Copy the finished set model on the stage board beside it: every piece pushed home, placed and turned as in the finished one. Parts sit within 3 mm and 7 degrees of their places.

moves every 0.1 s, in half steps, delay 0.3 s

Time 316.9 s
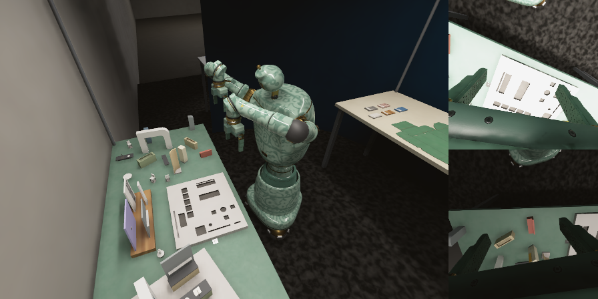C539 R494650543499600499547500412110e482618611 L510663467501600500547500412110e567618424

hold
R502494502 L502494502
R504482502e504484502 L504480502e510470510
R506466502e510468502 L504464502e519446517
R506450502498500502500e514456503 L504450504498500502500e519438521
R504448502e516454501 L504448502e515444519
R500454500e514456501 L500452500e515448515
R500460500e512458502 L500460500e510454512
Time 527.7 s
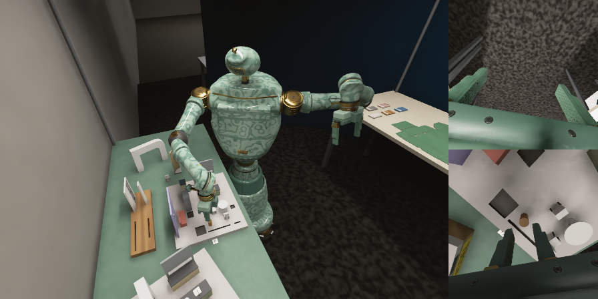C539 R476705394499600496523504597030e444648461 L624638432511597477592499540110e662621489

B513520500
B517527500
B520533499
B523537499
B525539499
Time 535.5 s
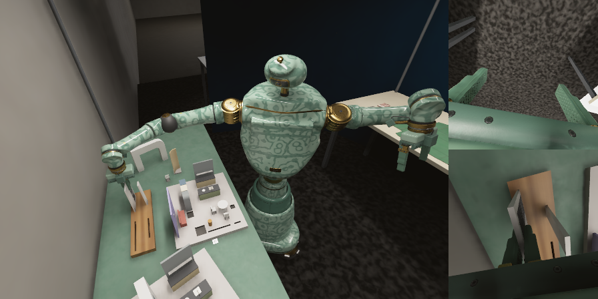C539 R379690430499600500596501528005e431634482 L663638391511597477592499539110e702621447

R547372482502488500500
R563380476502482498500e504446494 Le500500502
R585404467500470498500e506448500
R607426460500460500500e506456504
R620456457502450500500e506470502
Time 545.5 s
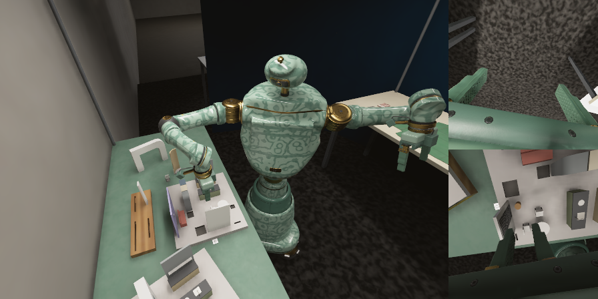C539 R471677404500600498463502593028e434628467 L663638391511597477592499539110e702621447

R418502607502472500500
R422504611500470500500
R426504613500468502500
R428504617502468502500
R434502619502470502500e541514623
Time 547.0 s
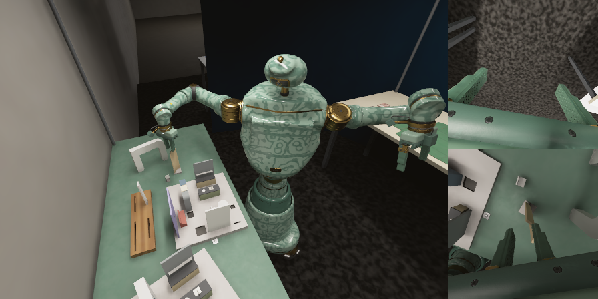C539 R423681490500600498414501552028e459628553 L663638391511597477592499539110e702621447

hold
hold
R502528502500498502500
R502558504
R502566502e500530498
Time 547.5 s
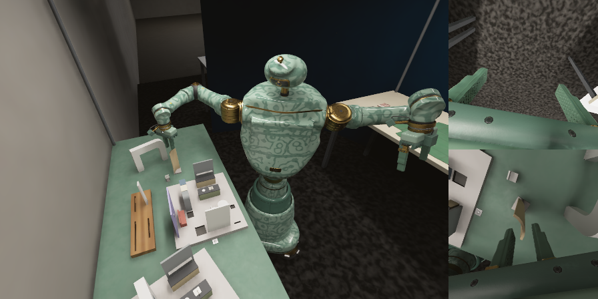C539 R422682493500600499414500552028e460628554 L663638391511597477592499539110e702621447

R500558500e498530496
R500540500
R500522502
R500510502
hold
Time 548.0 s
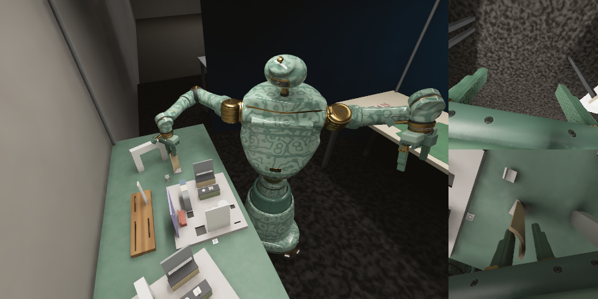C539 R422697493500600499414500551028e460634554 L663638391511597477592499539110e702621447

hold
R502498500502500500472
hold
hold
hold
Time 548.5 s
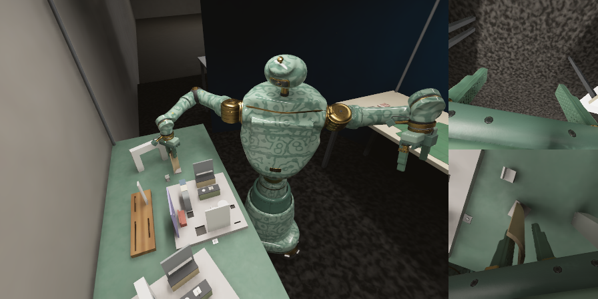C539 R422698493499600499414500551028e460634554 L663638391511597477592499539110e702621447

hold
hold
hold
hold
R500482496
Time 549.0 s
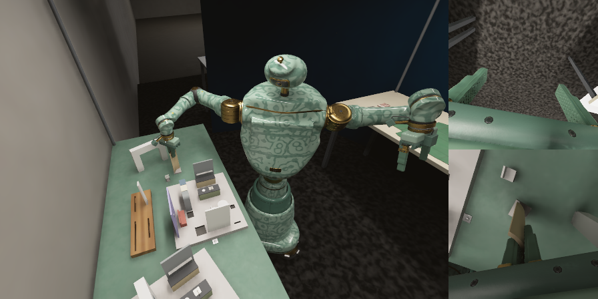C539 R422698493499600500414500551006e460634554 L663638391511597477592499539110e702621447

R502462490500498500500
R509440470500492500500e486484491
R516426447500488500500
R523416423500480500500
R528414407500472500500
R532416399500462500500e435478426
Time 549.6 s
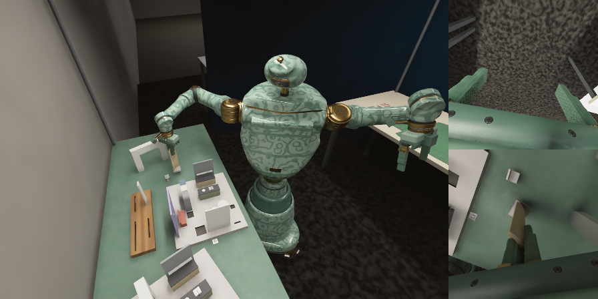C539 R424686487499600500412499547006e457630551 L663638391511597477592499539110e702621447

R536420395500456498500e433486413
R538428388500450498500e432490393
R542440382500444500500
R543454380500438500500
R547464376500432500500
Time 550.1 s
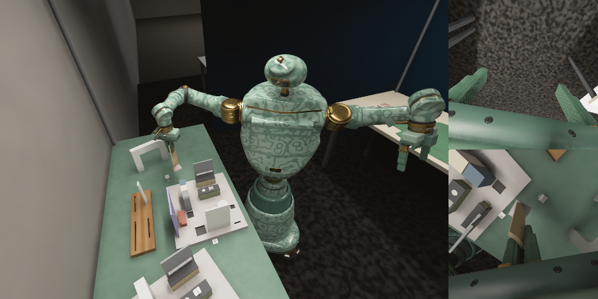C539 R431666463499600500402499518006e440624530 L663638391511597477592499539110e702621447

R549472372500430500500
R551478374500432498500e486522344
R553478374500434498500e503494356
R553476376498436500500e515466371
R555478376498442502500e527450381
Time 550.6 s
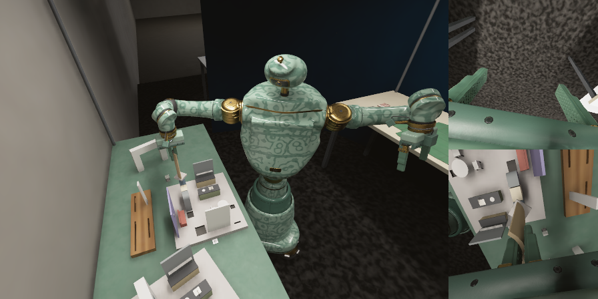C539 R443655431499600500409499459006e430629491 L663638391511597477592499539110e702621447

R555478378498448502500e538448386
R550480390498460500500e544460400
R543488408498472500500
R530516437496484500500
R515548465496492500500
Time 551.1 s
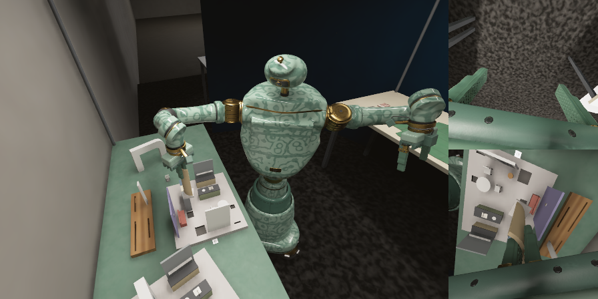C539 R459649395499600501445500417006e438618459 L663638391511597477592499539110e702621447

R504588488
R500616498
R500626502
R500618502
R500594502500500500500
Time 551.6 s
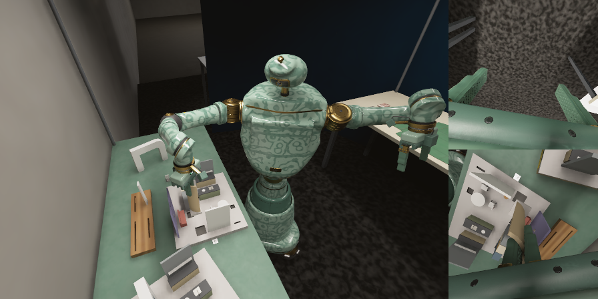C539 R463662386499600500452499413006e441626452 L663638391511597477592499539110e702621447

R500570502
R500542502
R500524502
R500510500
hold
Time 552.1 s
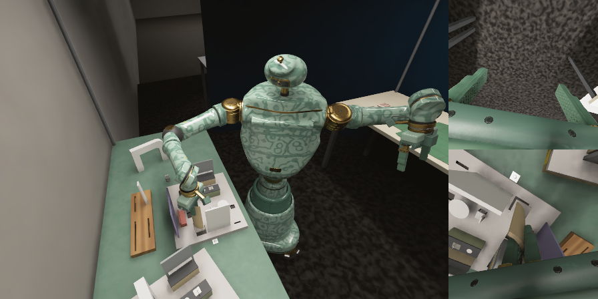C539 R463688386499600500452500412005e440638454 L663638391511597477592499539110e702621447

hold
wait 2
R504500504
R506502506
R504504504
R502506502
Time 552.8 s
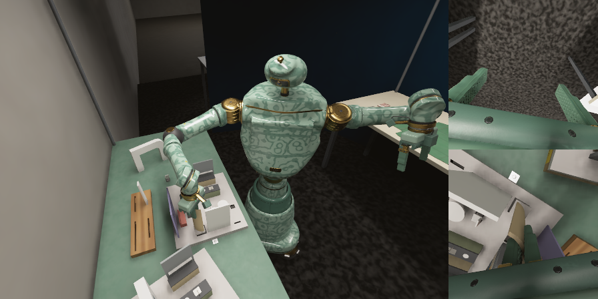C539 R463690386499600500452499413005e440638454 L663638391511597477592499539110e702621447

R502508500
R502510500
R500512502
R500514502
R500512502
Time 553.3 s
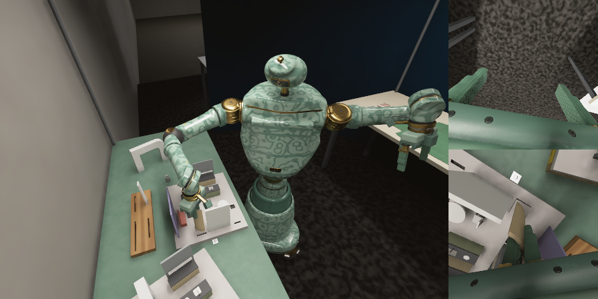C539 R464692386499600500452499413005e441639454 L663638391511597477592499539110e702621447

R500510500
R500506500
hold
hold
R500504502500500500514
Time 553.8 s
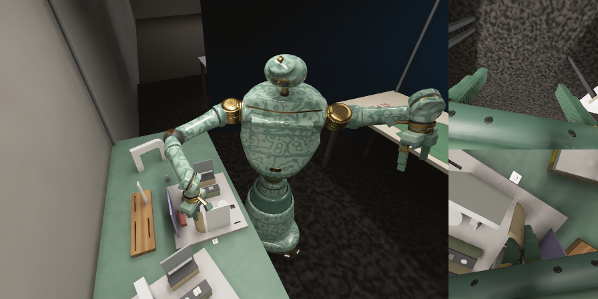C539 R464695386499600500452499413005e441641454 L663638391511597477592499539110e702621447

hold
R500502500
R500498500
hold
hold
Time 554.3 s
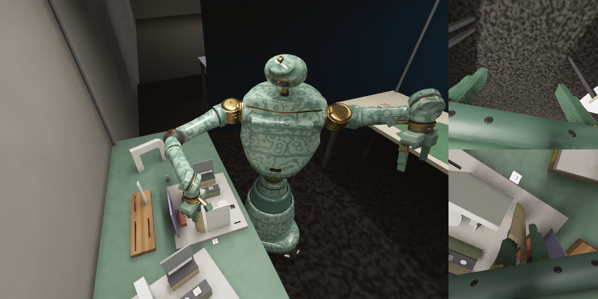C539 R464695386499600500452499413019e441641454 L663638391511597477592499539110e702621447

R500468500500500500532e498492500
R498436502
R494420508500502500500
R485424521500504500500
R464438547500512500500
R441456576500522500500
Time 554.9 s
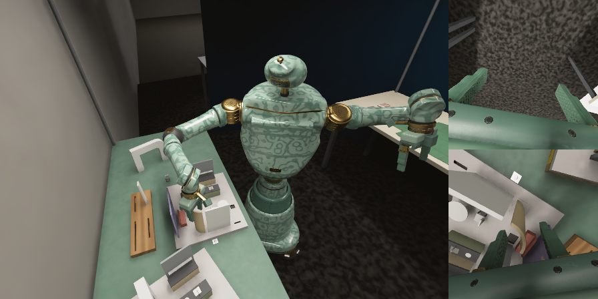C539 R464684387499600500451499413051e440637455 L663638391511597477592499539110e702621447

R426470595500534500500
R420480603502542500500
R420490607502548500500
R418496607502552500500
R418500607500558500500
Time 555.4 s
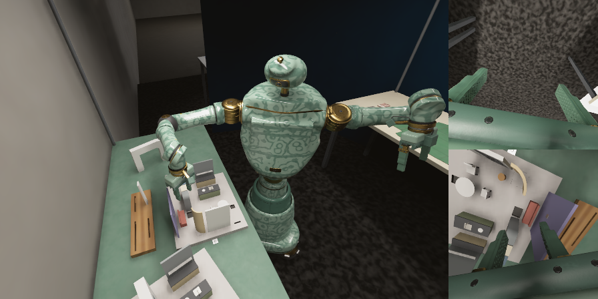C539 R446673410499600499429499430051e432631476 L663638391511597477592499539110e702621447

R418506609500562500500
R416508609500566500500
R416508607502566500500
R418508607502566500500
R418508607500568500500
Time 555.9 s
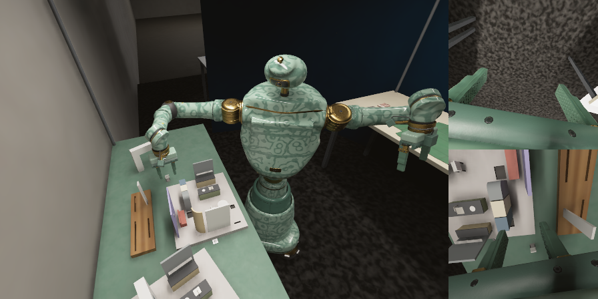C539 R427674435499600499404499472051e431628507 L663638391511597477592499539110e702621447

R418508605500566500500
R418508605500564500500e528498561
R418508605500560500500e524502547
R418508607500558500500e522502539
R418510607502554502500e515500525
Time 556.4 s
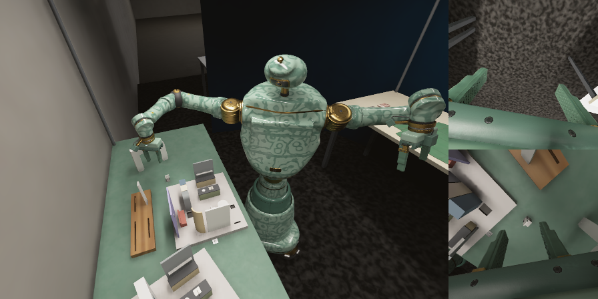C539 R405676464500600499405500533051e439625528 L663638391511597477592499539110e702621447

R420508603502548502500e511504518
R424508599500542502500
R429508591500534502500
R443510570502522502500
R460508548502512502500
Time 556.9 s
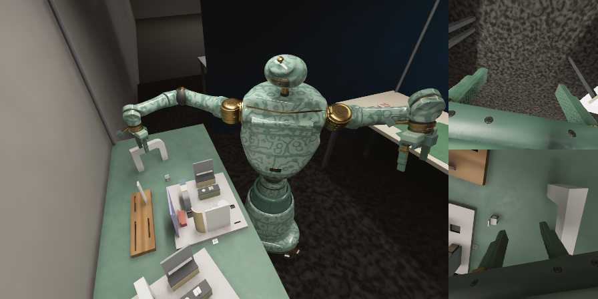C539 R384679492500600499432501573051e443625535 L663638391511597477592499539110e702621447

R475508529502506502500
R485506517
R492504506500500500500
hold
hold
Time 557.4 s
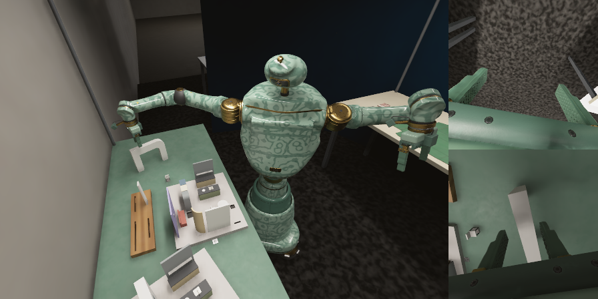C539 R374681505500600499441500581051e441625532 L663638391511597477592499539110e702621447

hold
R504526500
R506554500500500502500
R504560502e502528506
R500552502
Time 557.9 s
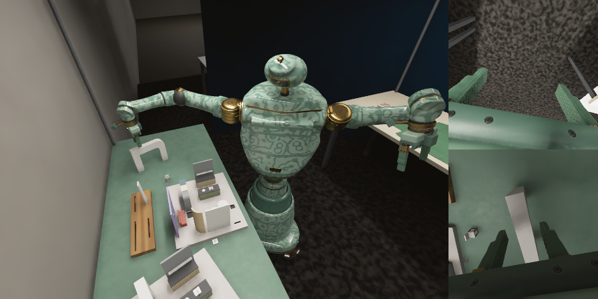C539 R374685505500600499441500581051e441626532 L663638391511597477592499539110e702621447

R500536500
R500520500
R502508500
hold
R500500500
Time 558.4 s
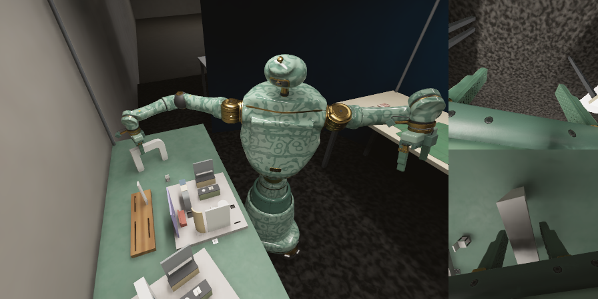C539 R374696505499600499441500581051e441631533 L663638391511597477592499539110e702621447

R500500500500500500460
R500500500500500500460
R500498500500500500460
R500498500500500500490
R500498500500500500490
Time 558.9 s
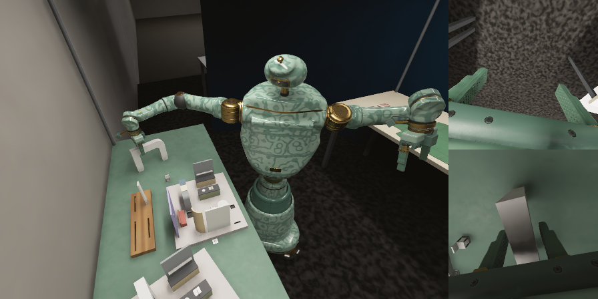C539 R374696505499600499441500581029e441631533 L663638391511597477592499539110e702621447

R500498502500500500490
hold
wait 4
R504482496500502500500
R512466490500504500500
R529450475502512500500
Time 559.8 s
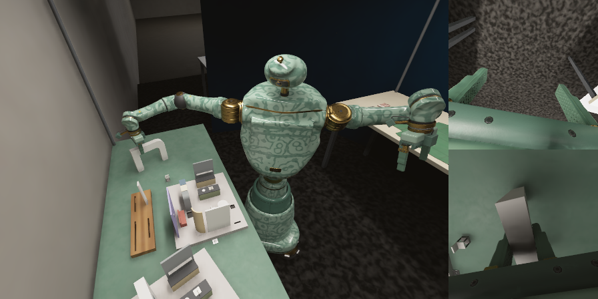C539 R374696505499600499441500581030e441631533 L663638391511597477592499539110e702621447

R546438456500522498500
R566432439500536498500e513488520
R577432427500550498500e511492514
R583432423500564500500e504496506
R583434423500570498500e496498494
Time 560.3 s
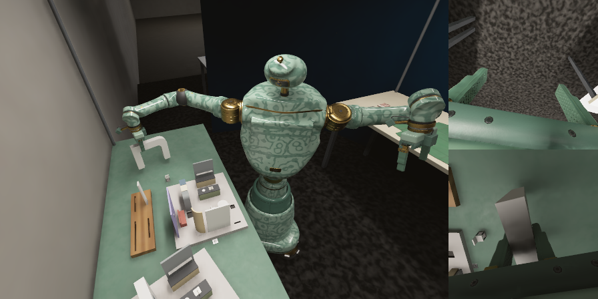C539 R384683496499600500456500590030e444627537 L663638391511597477592499539110e702621447

R581436425498574498500e492500488
R577440427500574498500e485502479
R577446427500576498500
R577454427500576498500
R577460427500576498500
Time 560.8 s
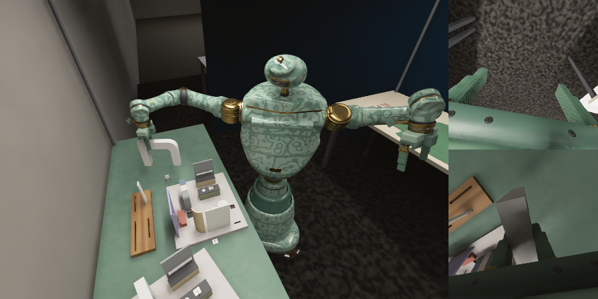C539 R404666476498600499519501598030e443627536 L663638391511597477592499539110e702621447

R579466425498576498500e474494451
R585474421498574498500e472494439
R591482416500570496500
R587492419500560496500
R579502427498548498500
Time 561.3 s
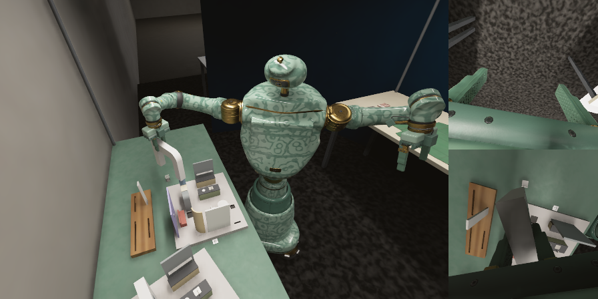C539 R428656454498600500582502557030e436626523 L663638391511597477592499539110e702621447

R558516448498530498500
R533528471498514498500
R514528487
R504520498
R502508500
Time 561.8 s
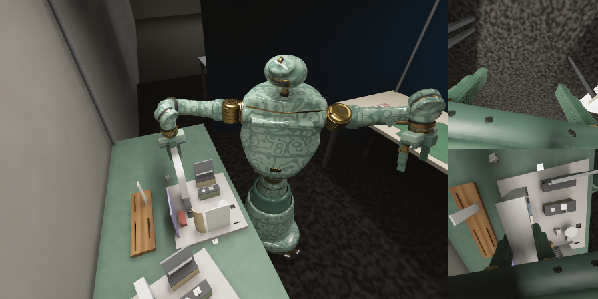C539 R442660440499600500596501529030e431627508 L663638391511597477592499539110e702621447

hold
hold
hold
R500500500
R500502500500502500500
R500508500
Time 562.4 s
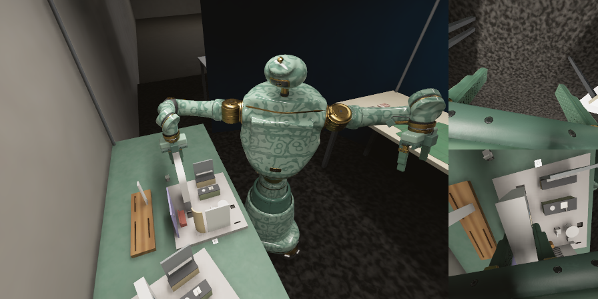C539 R443662439499600500596501529030e432627508 L663638391511597477592499539110e702621447

R502516500
R502522502
R500526502
R500538502
R500550502
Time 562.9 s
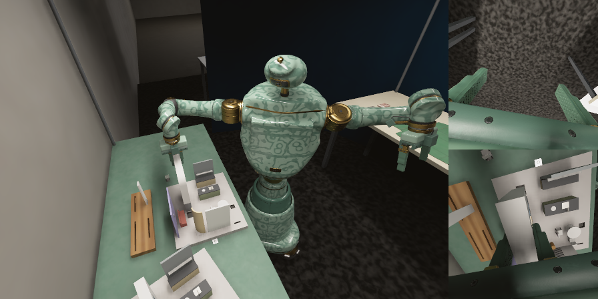C539 R443666439499600500596501528030e432628508 L663638391511597477592499539110e702621447

R500558500
R500558500
R502554502
R502548502
R502532502
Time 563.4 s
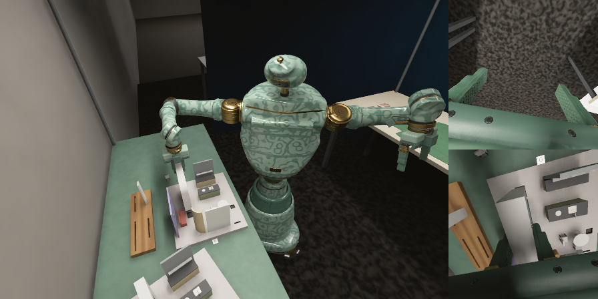C539 R443680439499600500596501528030e432628510 L663638391511597477592499539110e702621447

R500520500
hold
hold
hold
hold
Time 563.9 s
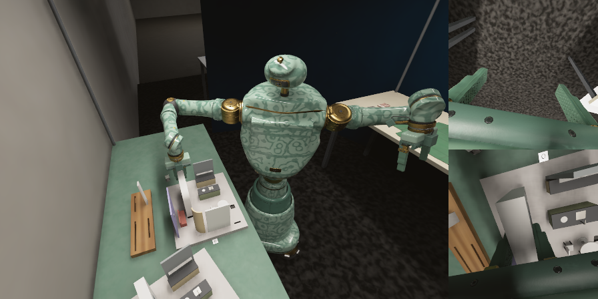C539 R443689439499600500596501528030e432629510 L663638391511597477592499539110e702621447

R502502502500500498500
R502506500
R500508500
R500508500
R500510502
R502512502
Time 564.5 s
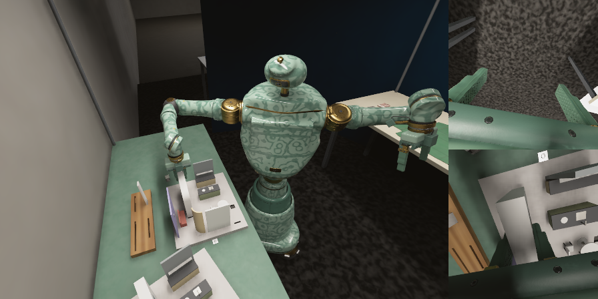C539 R443690439500600501596500528030e432629510 L663638391511597477592499539110e702621447

R502512502
R502510500
hold
hold
hold
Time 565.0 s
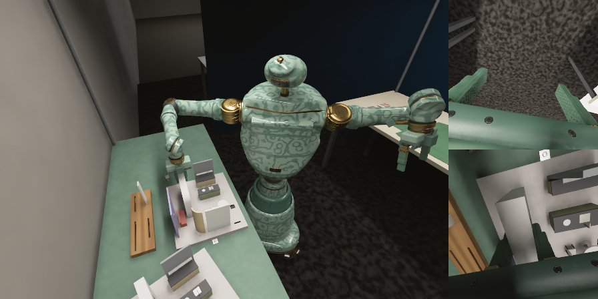C539 R443693439499600500596501528030e432629510 L663638391511597477592499539110e702621447

R500502502502500500511
hold
hold
hold
hold
hold
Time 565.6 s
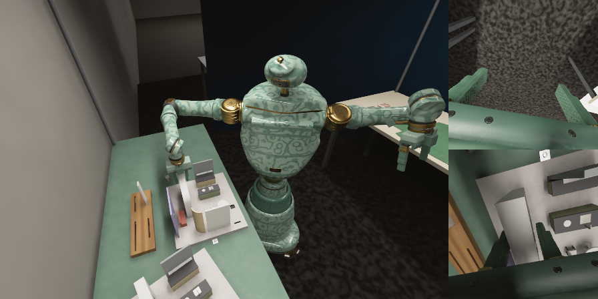C539 R443694439499600501596501528041e432629509 L663638391511597477592499539110e702621447

R500470500500500500503
R498440500
R494430506
R487434517
R464454541500496500500e512496546
R440478566500492500500e523496573
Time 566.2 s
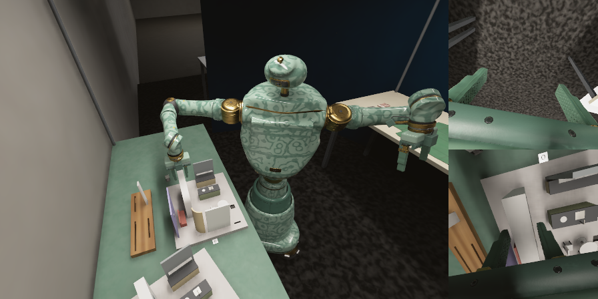C539 R442682440499600501596501528044e432628511 L663638391511597477592499539110e702621447

R429512581500490498500e529498579
R427540585500488500500e535496579
R431566577498488502500e532500563
R441584568500490502500e526504547
R450588558500492500500e517506529
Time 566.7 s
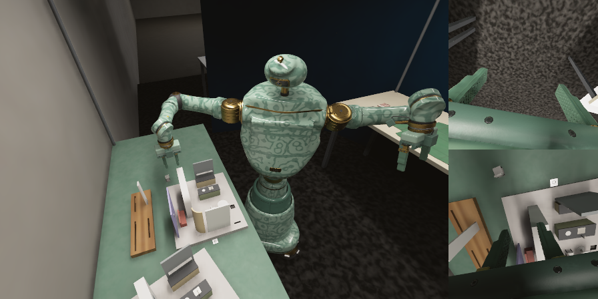C539 R426684459500600500593500536044e438627528 L663638391511597477592499539110e702621447

R456584550500494500500e511508518
R467566537
R477548525500498502500
R487528515
R494518508
